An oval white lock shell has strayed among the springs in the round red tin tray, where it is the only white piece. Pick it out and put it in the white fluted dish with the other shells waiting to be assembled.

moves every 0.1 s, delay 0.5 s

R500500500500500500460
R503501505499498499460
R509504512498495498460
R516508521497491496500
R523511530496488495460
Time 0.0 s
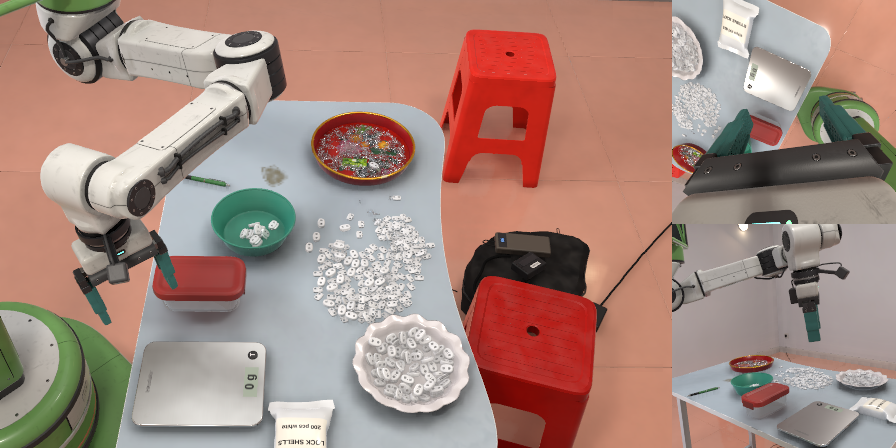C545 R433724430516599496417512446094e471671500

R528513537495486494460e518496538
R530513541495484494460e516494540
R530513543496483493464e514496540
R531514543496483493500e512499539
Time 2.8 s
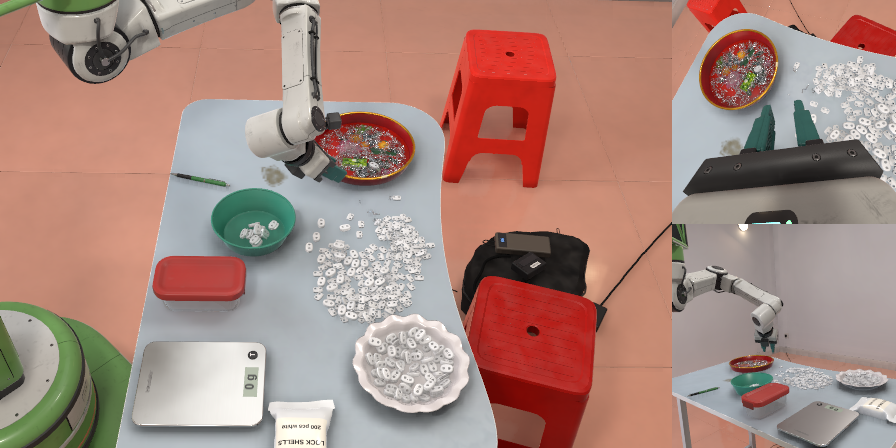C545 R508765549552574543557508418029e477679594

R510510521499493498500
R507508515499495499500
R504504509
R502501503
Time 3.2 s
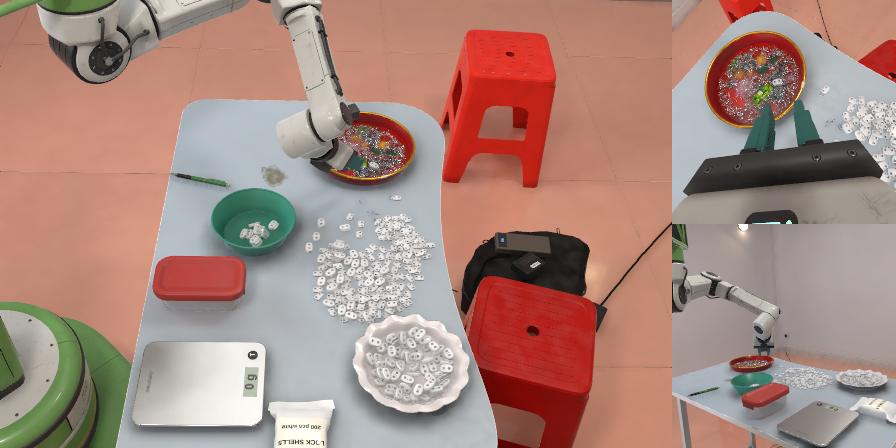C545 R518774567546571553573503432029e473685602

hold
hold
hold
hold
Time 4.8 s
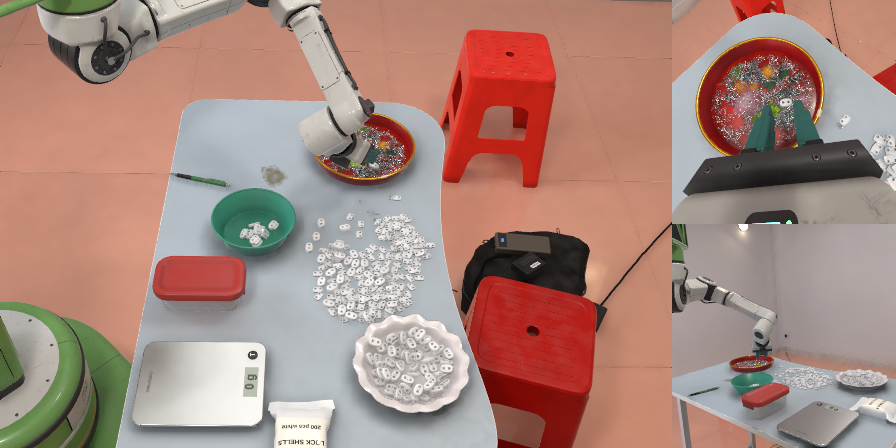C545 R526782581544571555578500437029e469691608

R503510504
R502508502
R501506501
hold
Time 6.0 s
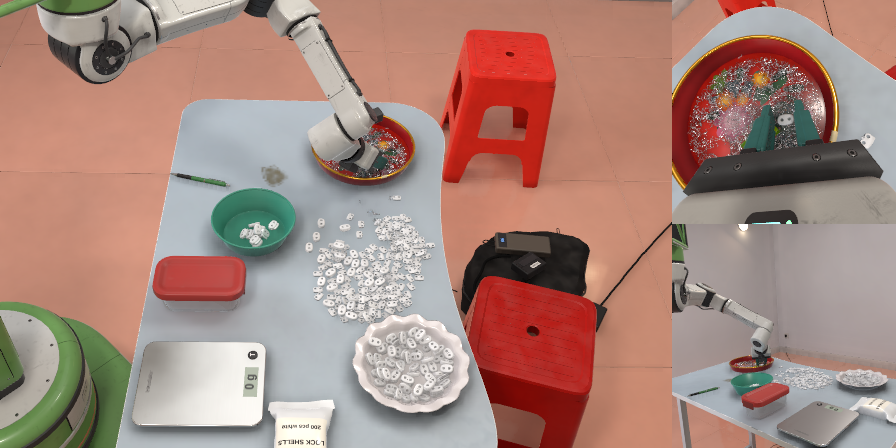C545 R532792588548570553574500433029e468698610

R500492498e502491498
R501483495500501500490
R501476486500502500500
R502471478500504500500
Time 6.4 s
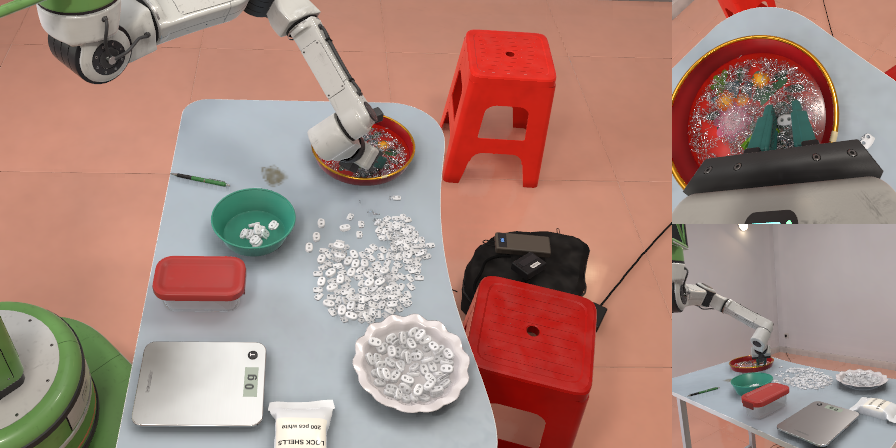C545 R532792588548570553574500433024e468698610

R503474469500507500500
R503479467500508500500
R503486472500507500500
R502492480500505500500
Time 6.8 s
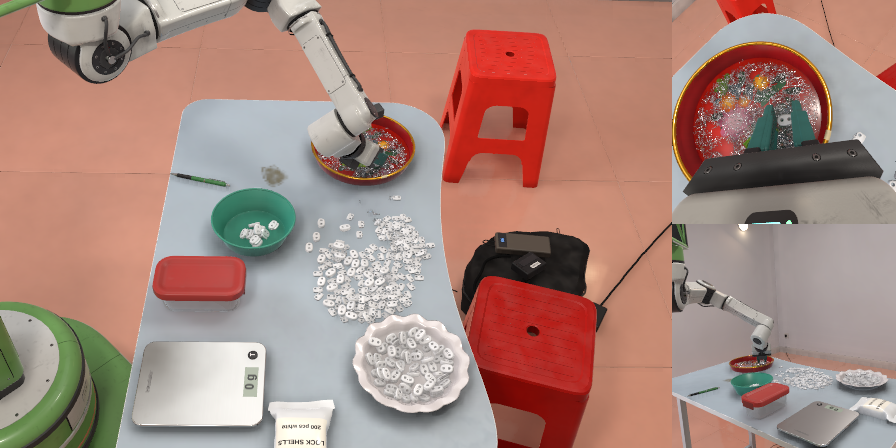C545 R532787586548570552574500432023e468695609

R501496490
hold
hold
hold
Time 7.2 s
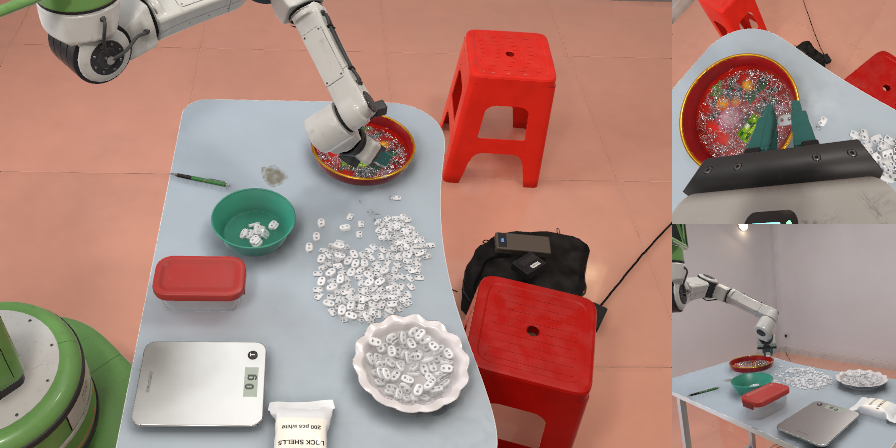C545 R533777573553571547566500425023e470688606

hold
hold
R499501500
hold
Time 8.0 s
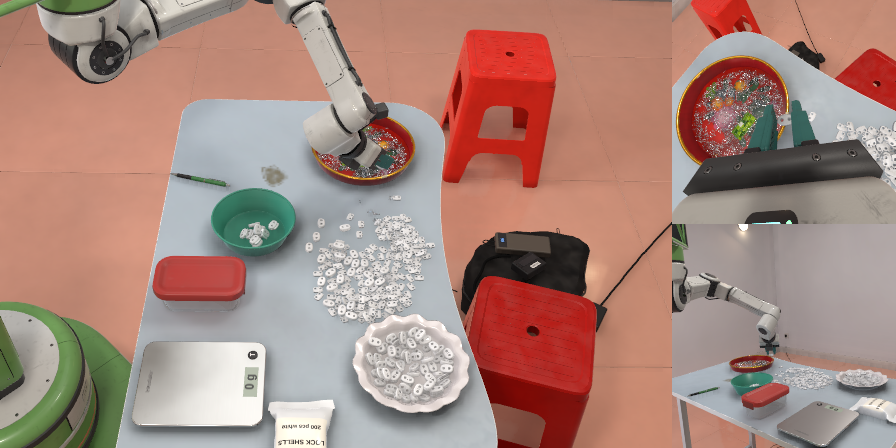C545 R534776570555571545564500423023e472687604

hold
hold
hold
hold
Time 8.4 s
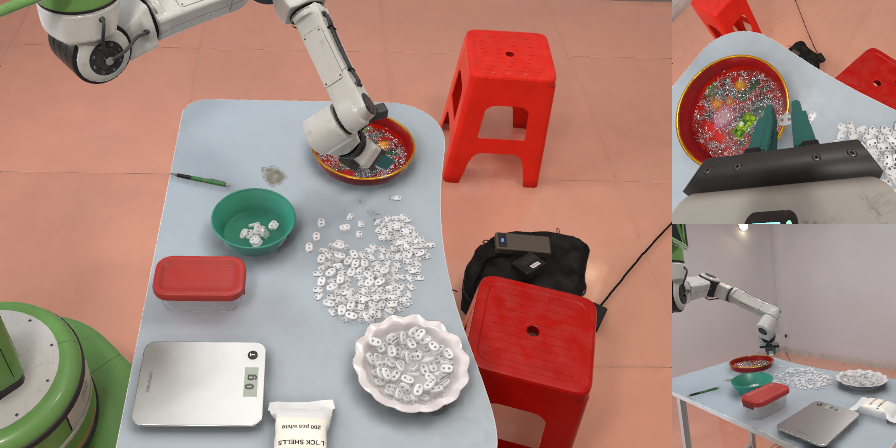C545 R534776570555571545564500423023e471687604

hold
hold
hold
hold
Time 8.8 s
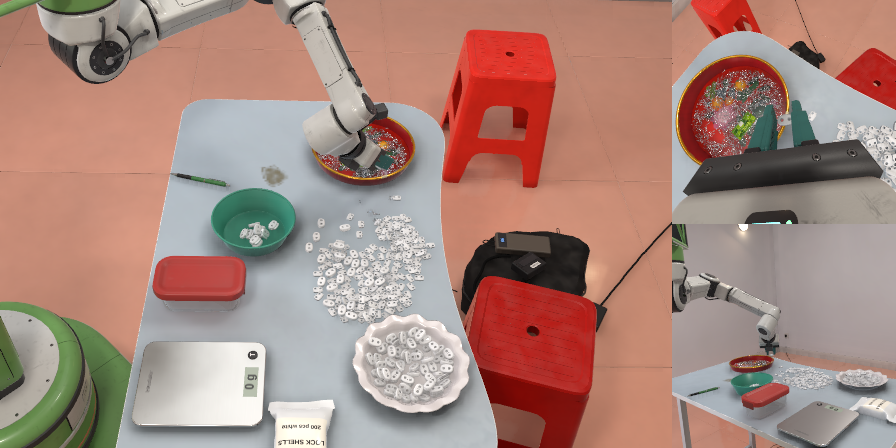C545 R534776570555571545564500423023e471687604

hold
hold
hold
hold
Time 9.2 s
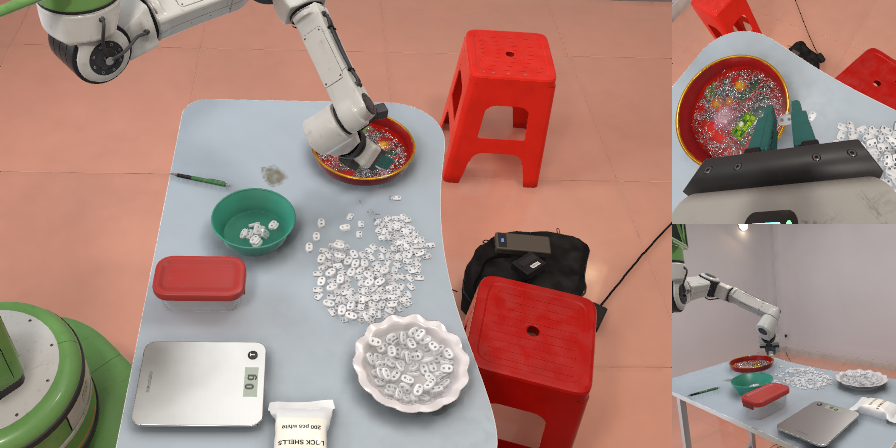C545 R534776570555571545564500423023e471687604

hold
hold
hold
hold
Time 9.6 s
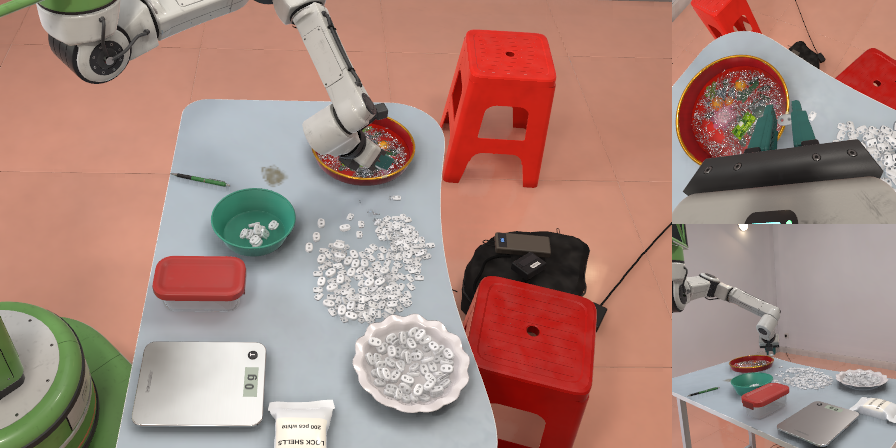C545 R534776570555571545564500423023e471687604

hold
hold
hold
hold
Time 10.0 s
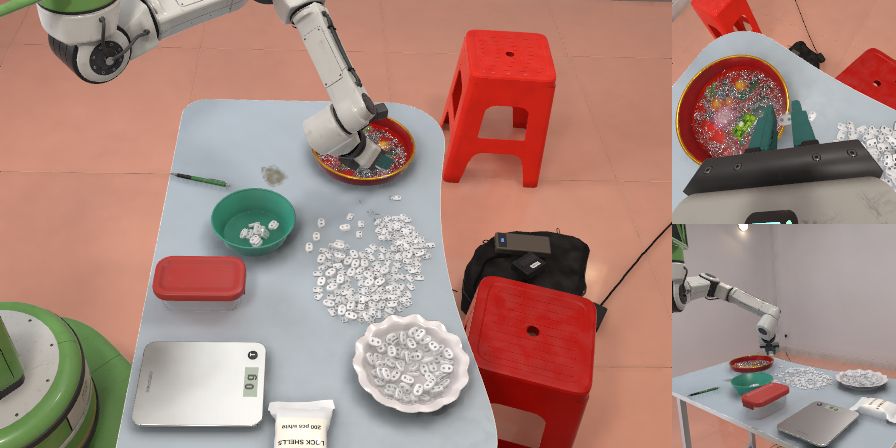C545 R534776570555571545564500423023e471687604

hold
hold
hold
hold
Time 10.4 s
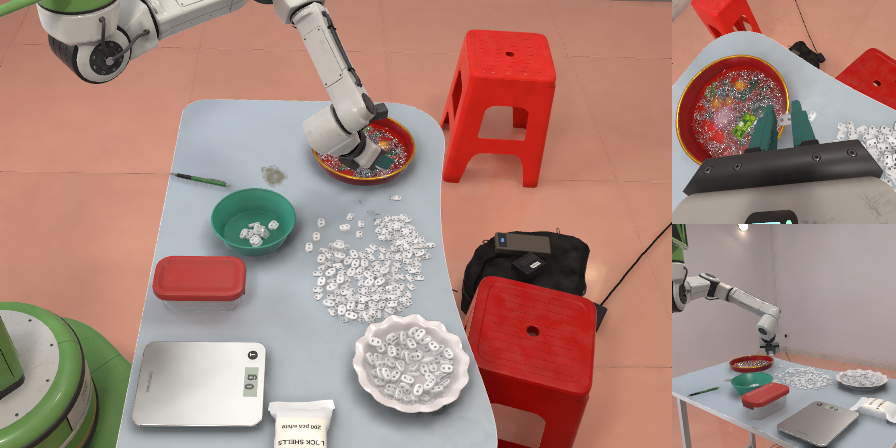C545 R534776570555571545564500423023e471687604

hold
hold
hold
hold
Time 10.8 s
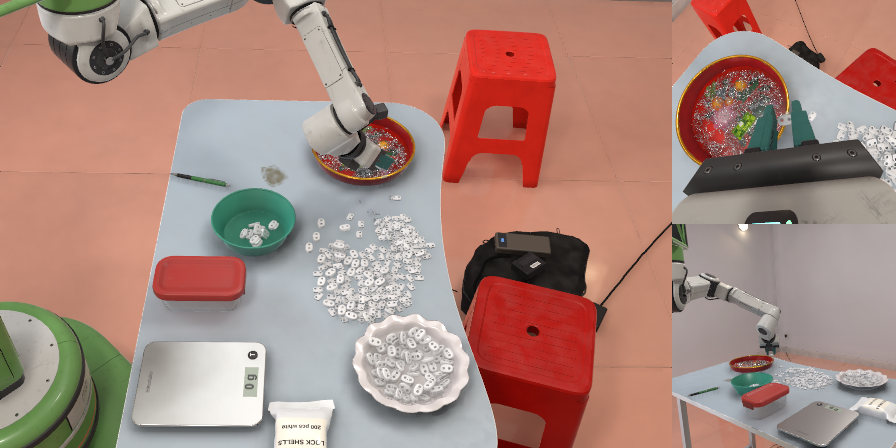C545 R534776570555571545564500423023e471687604

hold
hold
hold
hold
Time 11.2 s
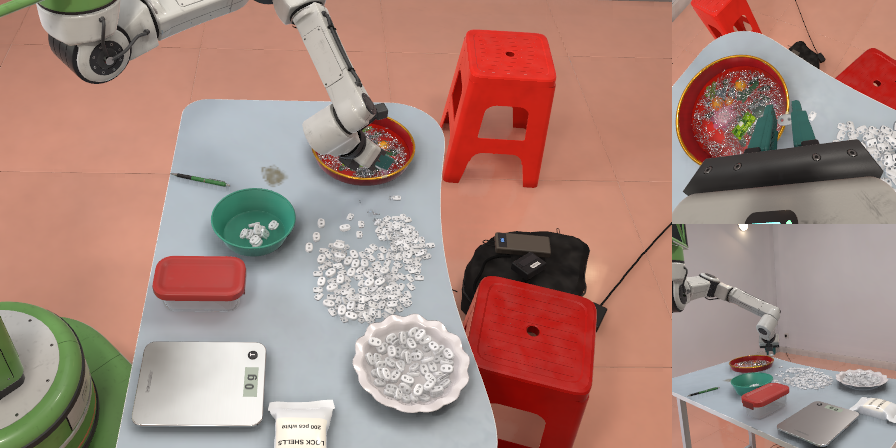C545 R534776570555571545564500423023e471687604

hold
hold
hold
hold
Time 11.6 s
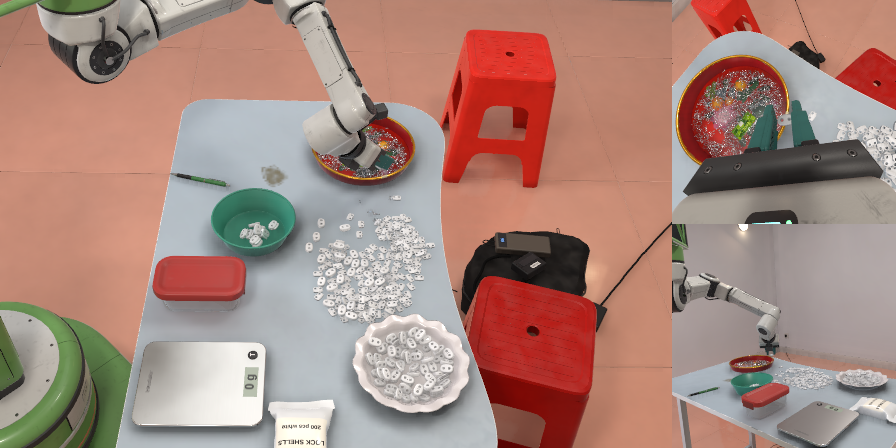C545 R534776570555571545564500423023e471687604

hold
hold
hold
hold
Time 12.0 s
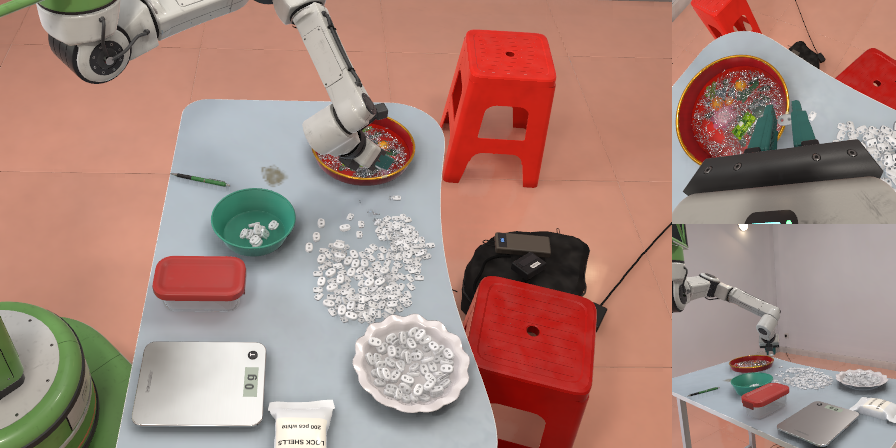C545 R534776570555571545564500423023e471687604

hold
hold
hold
hold
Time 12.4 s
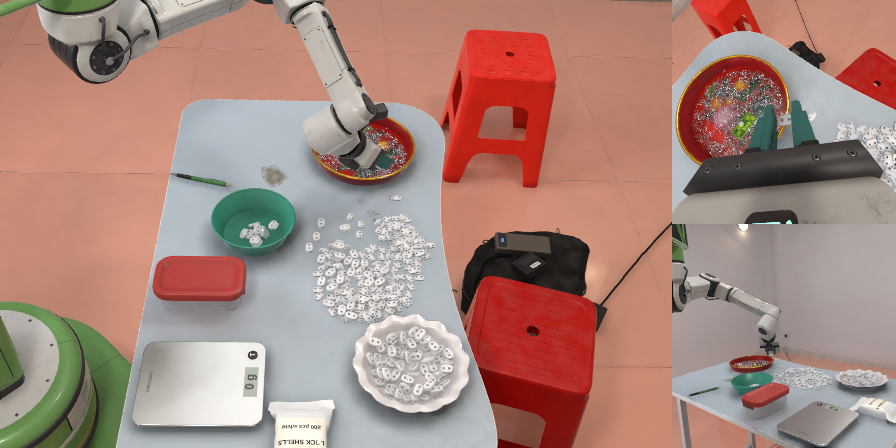C545 R534776570555571545564500423023e471687604

hold
hold
hold
hold
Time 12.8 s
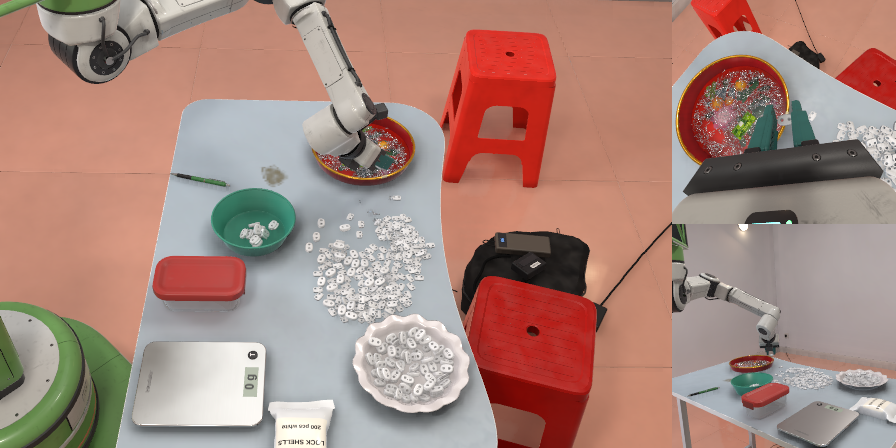C545 R534776570555571545564500423023e471687604

R501496491500503500500
R503492481500506500500
R505489468501509499500e510492484
R506489459500511499500e512492480
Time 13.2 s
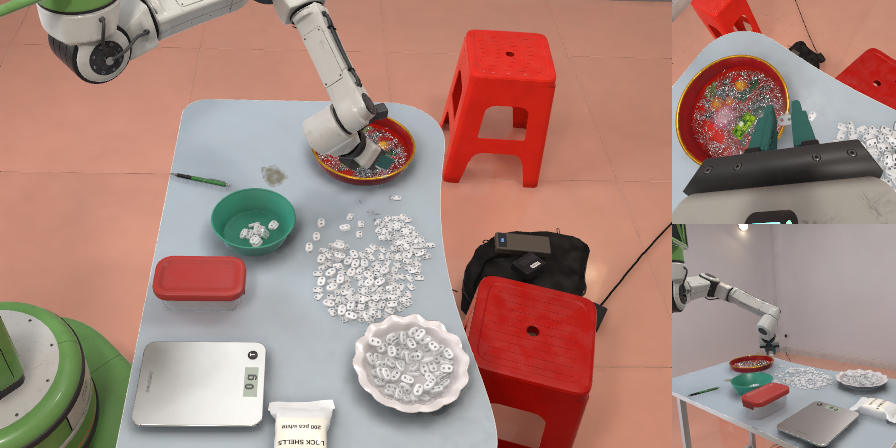C545 R534776570555571545564500423023e471687604

R507489451500513499500e513494477
R507490447500514499500e513497476
R507491444500515499500e513499475
R506493444499515500500e512500475
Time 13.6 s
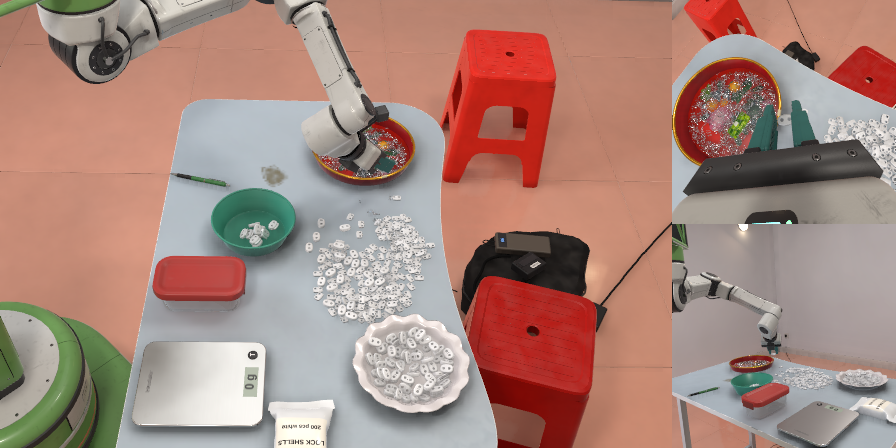C545 R534774564557570542559500420023e472686603

R505495444499515500500e512501472
R505496444500515499500e511501472
R505498445500515499500e510502472
R504499445500515499500e509503472
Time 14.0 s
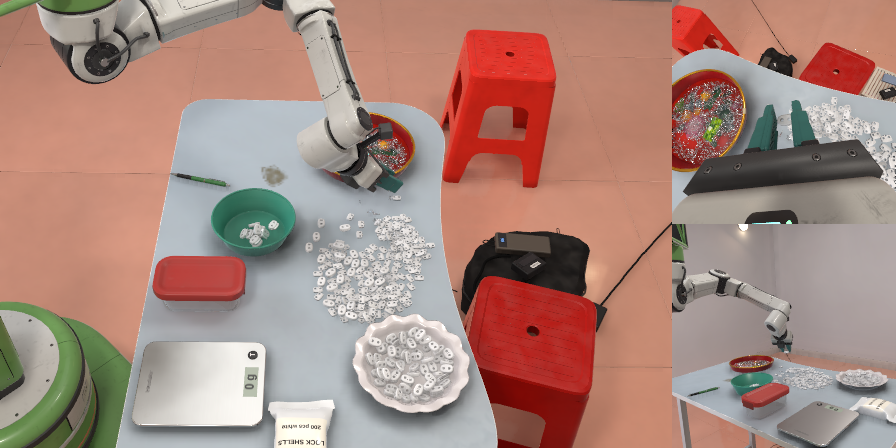C545 R537770543565569530543499410023e478684593

R503500444500515499500e509506469
R502502444500514499500e508507468
R502503444499514500500e506506470
R501504444499515500500
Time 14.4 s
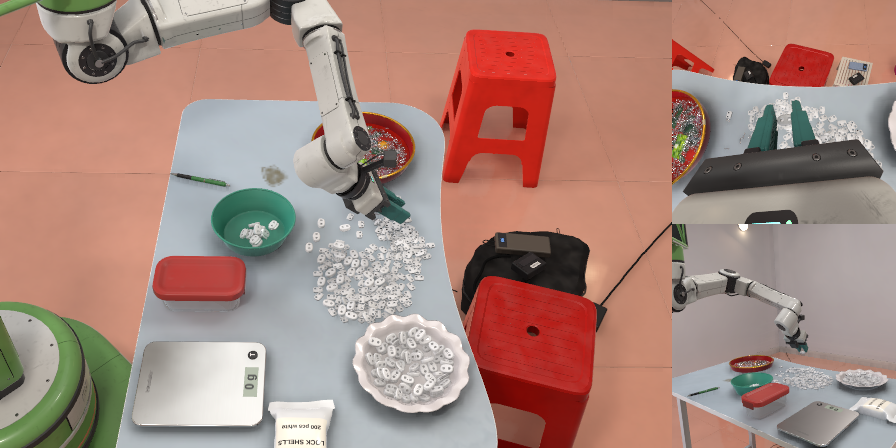C545 R540768518571569515521499402023e483684581

R500506445500515499500
R500509446500514499500
R500511449500513499500
R499512453500512499500
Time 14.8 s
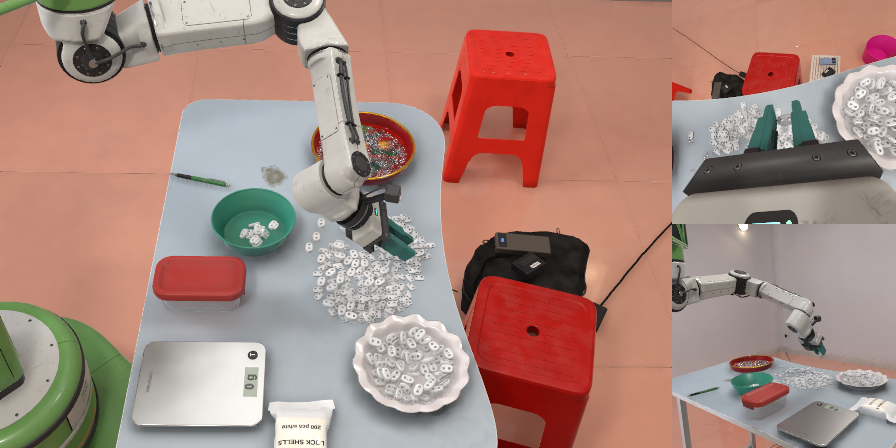C545 R541768494573568500500499400023e487686568

R498515459500511499500
R499516465500509500500
R499518473500507500500e497512476
R499518479500505499500e498511481
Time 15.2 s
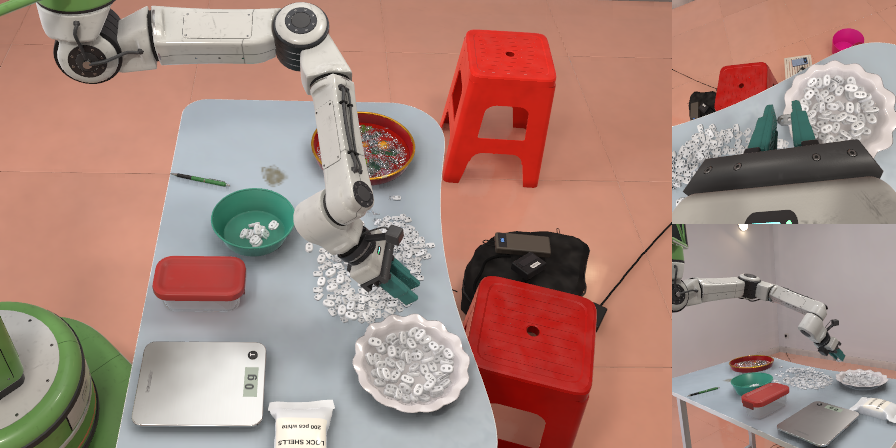C545 R542772471572568484479499402023e489691554

R499518486500504499500
R499517492
R500510496500501500500
R499509498
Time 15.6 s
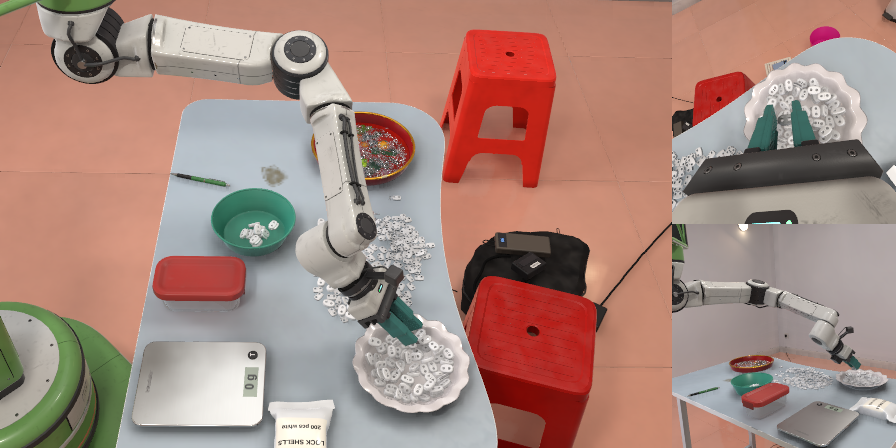C545 R541778454569568474465500406023e489697542

R500504500
hold
hold
R500500500
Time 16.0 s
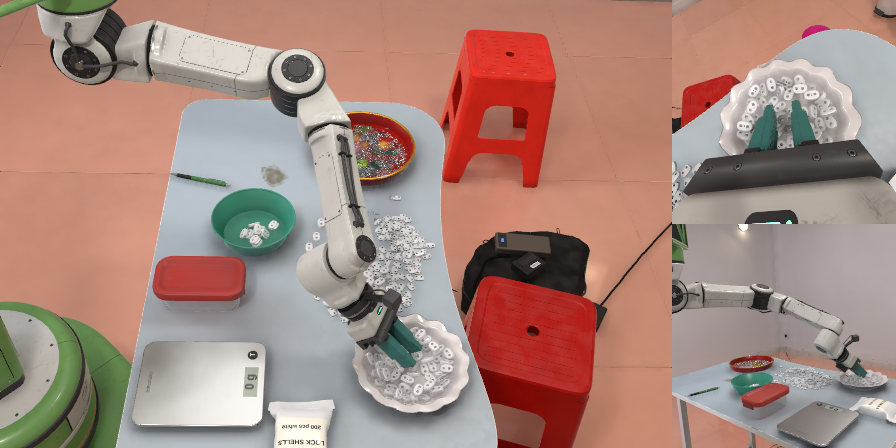C545 R541786448568567471461500408023e488702536

hold
hold
hold
hold
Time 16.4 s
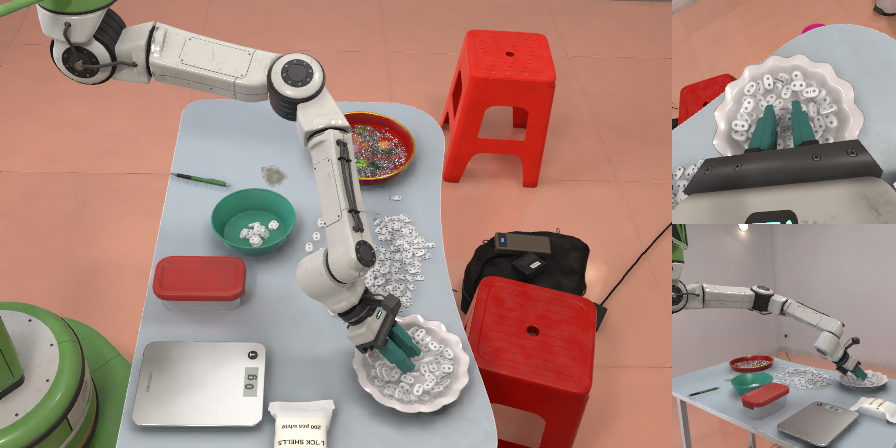C545 R541787448568567471460500408023e487704535

hold
hold
hold
hold
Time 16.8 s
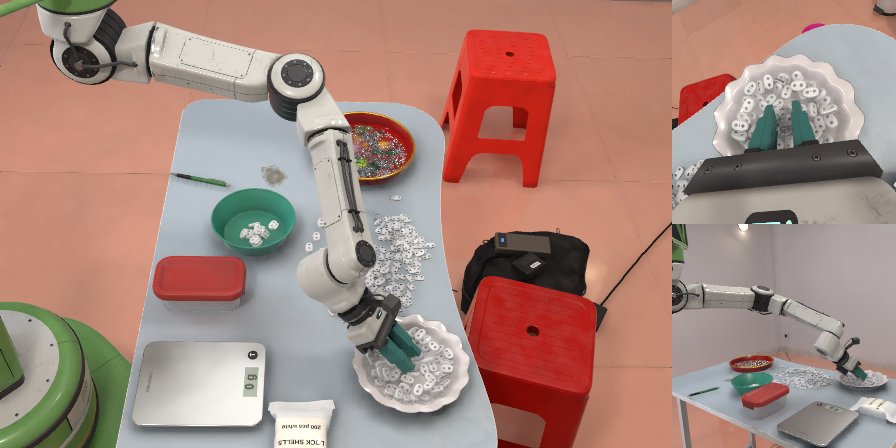C545 R541787448568567471460500408023e487704535

hold
hold
hold
R500500500500500500510
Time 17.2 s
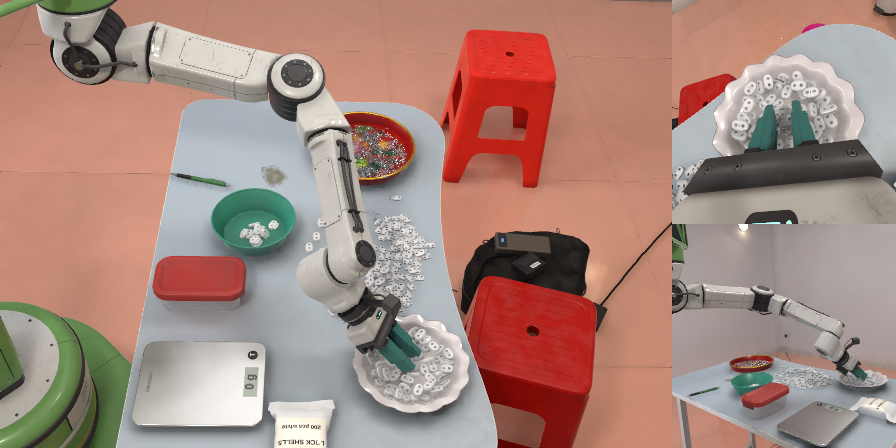C545 R541787448568567471460500408023e487704535

hold
hold
hold
hold
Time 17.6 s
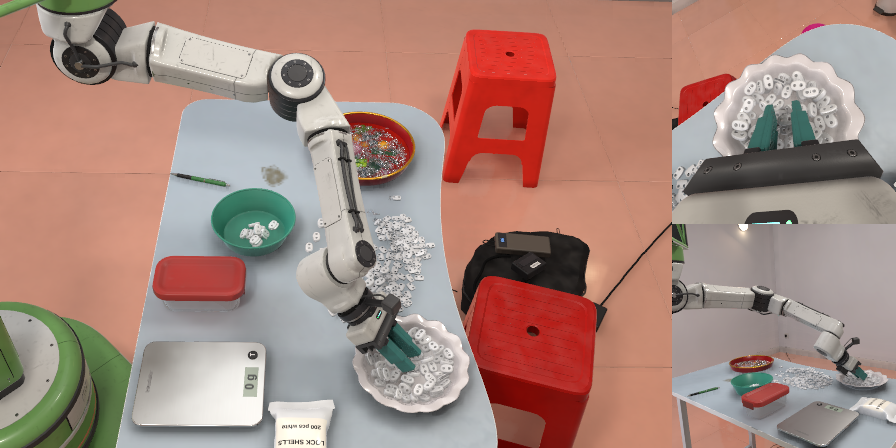C545 R541787448568567471460500408023e487704535

hold
R499498500
R499490500
R499479500500500500540
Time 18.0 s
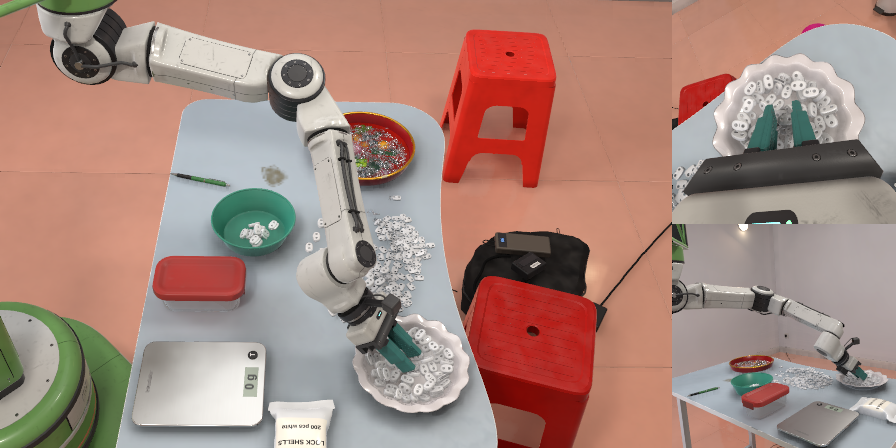C545 R541788448568567471460500408028e487704535

R497466502500500500540
R493457503500500500540
R490456505500500500540e502467510
R489461505500500500540
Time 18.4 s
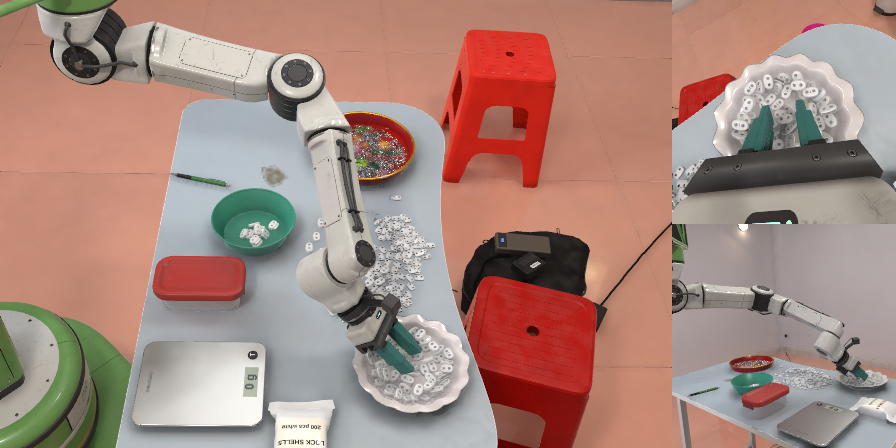C545 R541787448568567471460500408033e487704535

R491470504500500500540
R493481502500500500540
R497490501500500500537
hold
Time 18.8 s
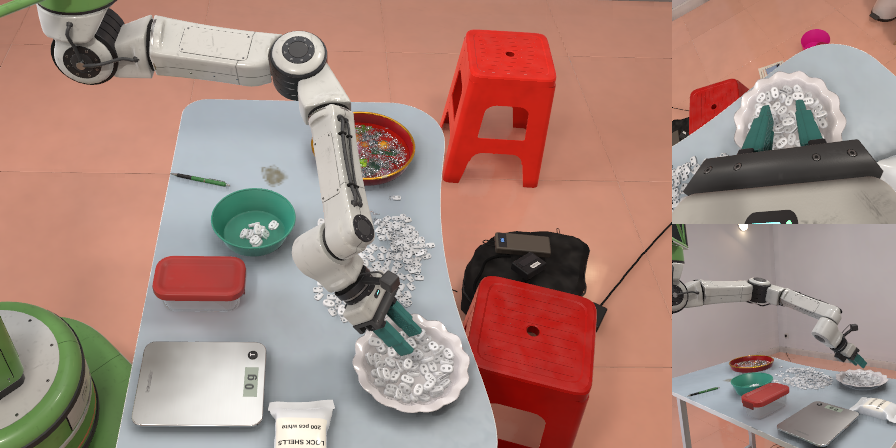C545 R539772449568567471460500408035e488696539

hold
hold
hold
hold
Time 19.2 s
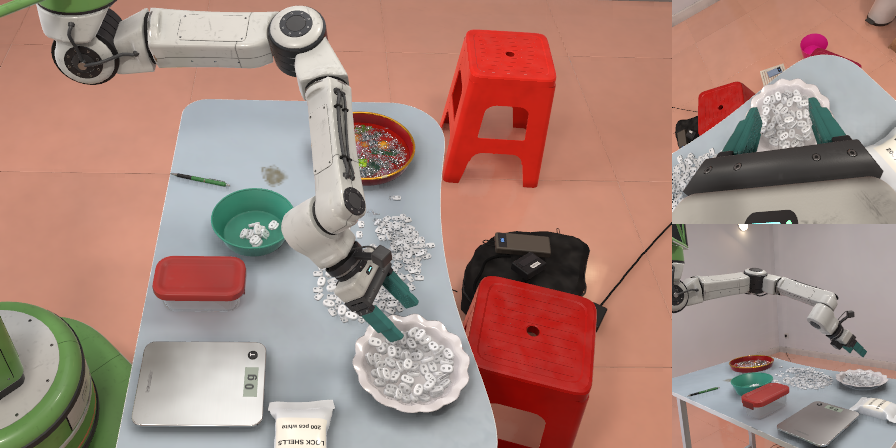C545 R535761450568567470460500408071e488686542

hold
hold
hold
hold
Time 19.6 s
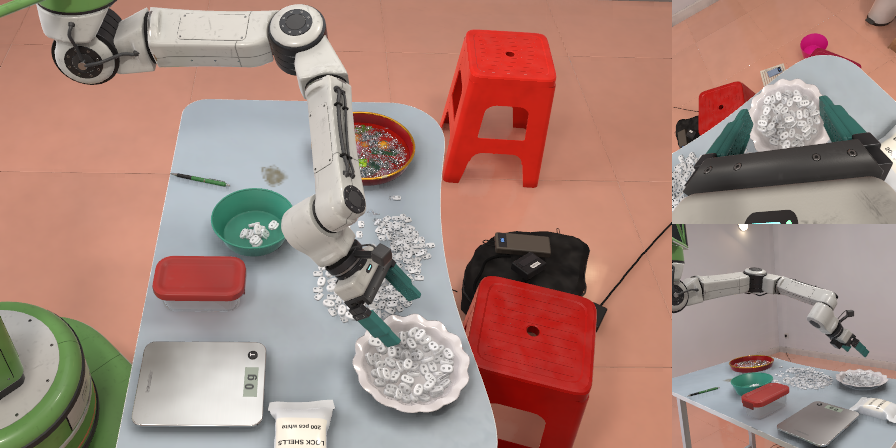C545 R535760450568567470460500408094e488685543

hold
hold
hold
hold
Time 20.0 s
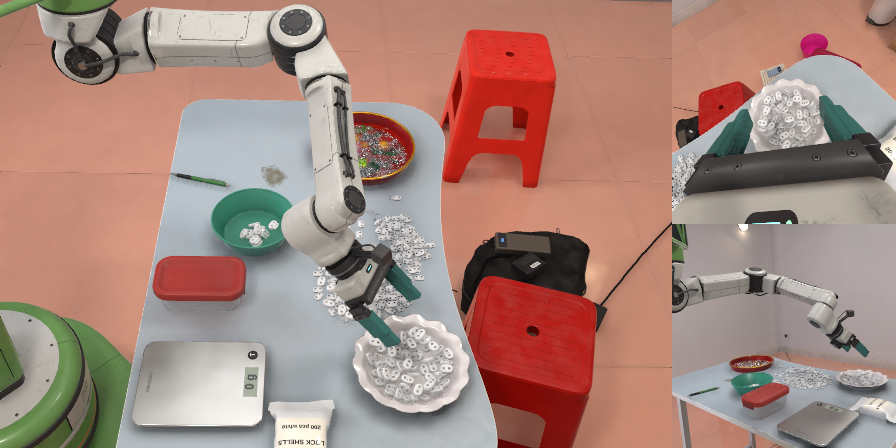C545 R535760450568567471460500408094e488685543

hold
hold
hold
hold
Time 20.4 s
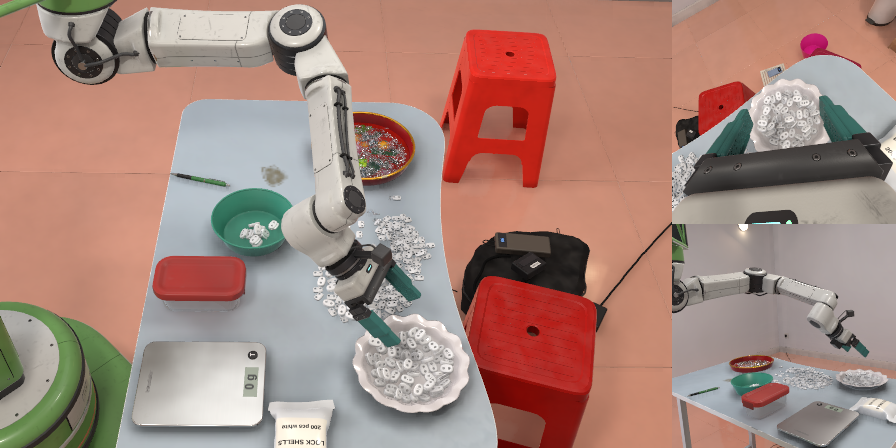C545 R535760450568567471460500408094e488685543

hold
hold
hold
hold
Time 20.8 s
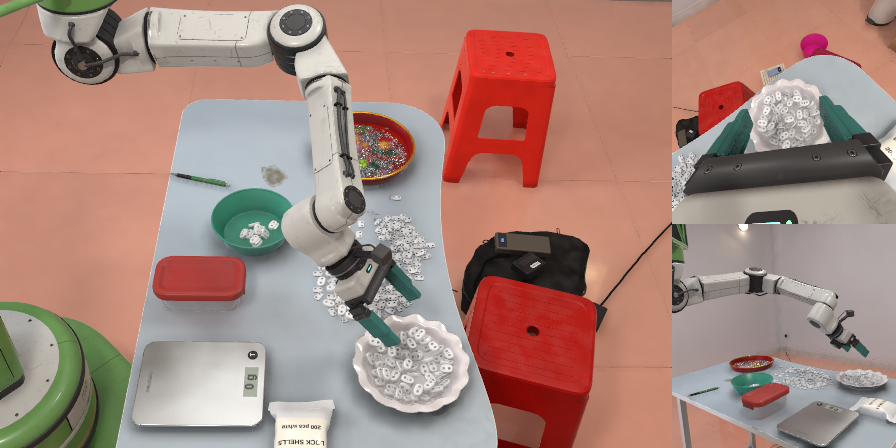C545 R535760450568567471460500408094e488685543

hold
hold
hold
hold
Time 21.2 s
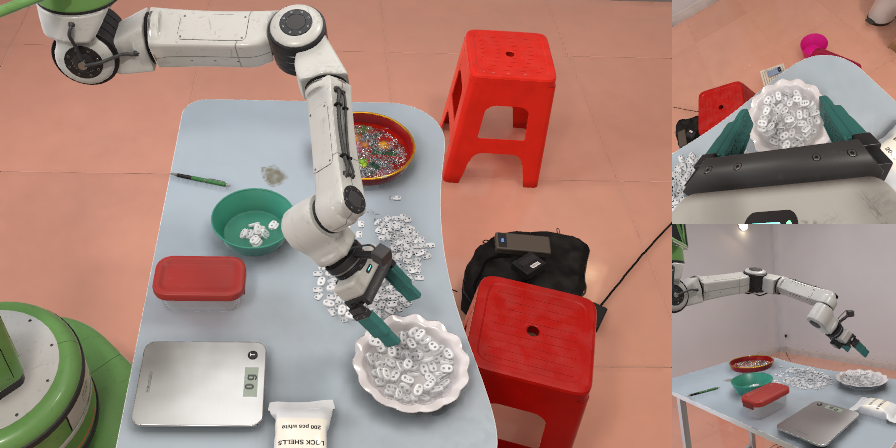C545 R535760450568567471460500408094e488685543

hold
hold
hold
hold
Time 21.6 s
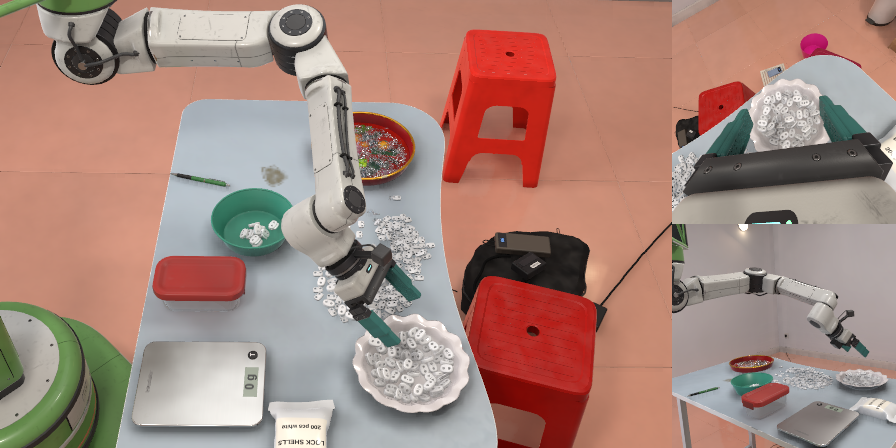C545 R535760450568567471460500408094e488685543

hold
hold
hold
hold
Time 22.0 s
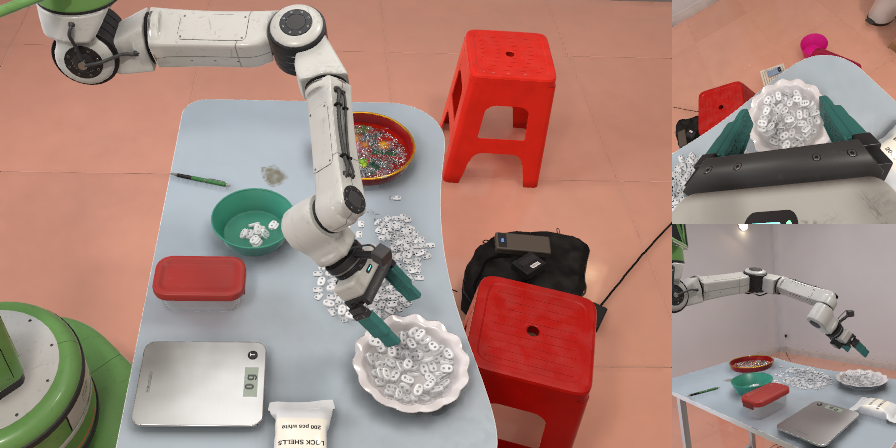C545 R535760450568567471460500408094e488685543

done
